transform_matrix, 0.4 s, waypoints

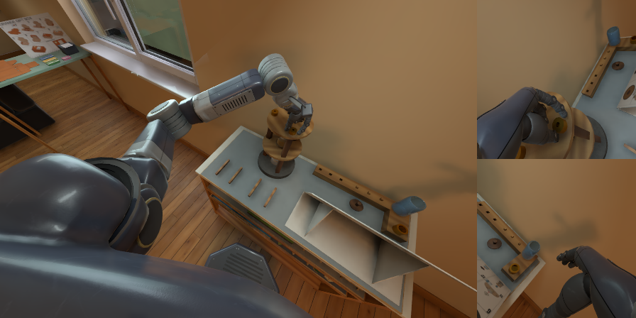R 392 -572 300, 0 0 -100, 100 0 0, 96, tips 15 -12 123, 21 106 124, 4 106 125, -13 107 122, -28 104 102. L 547 7 325, 0 0 -100, -74 67 0, 5, tips -2 -32 125, 31 -59 126, 7 -44 69, -10 -42 62, -21 -41 56. Base. Head 23 55. Camera 100 26 723, 53 23 -82, 39 -92 0
right matrix: 0.000 1.000 -0.002 0.392 1.000 0.000 0.002 -0.572 0.002 -0.002 -1.000 0.300; gripper: 0.096; thumb: 0.015 -0.012 0.123; index: 0.021 0.106 0.124; middle: 0.004 0.106 0.125; ring: -0.013 0.107 0.122; little: -0.028 0.104 0.102
left matrix: -0.669 -0.743 -0.002 0.547 -0.743 0.669 0.000 0.007 0.001 0.002 -1.000 0.325; gripper: 0.005; thumb: -0.002 -0.032 0.125; index: 0.031 -0.059 0.126; middle: 0.007 -0.044 0.069; ring: -0.010 -0.042 0.062; little: -0.021 -0.041 0.056
base: 0.000 0.000 0.000
head: 0.403 0.959

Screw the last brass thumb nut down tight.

right matrix: 0.000 1.000 -0.001 0.392 1.000 0.000 0.001 -0.572 0.001 -0.001 -1.000 0.301
left matrix: -0.676 -0.737 -0.001 0.546 -0.737 0.676 0.001 0.007 0.000 0.001 -1.000 0.326; gripper: 0.016; thumb: 0.015 -0.026 0.124; index: 0.016 -0.067 0.126; middle: 0.007 -0.045 0.069; ring: -0.010 -0.042 0.061
head: 0.394 0.961
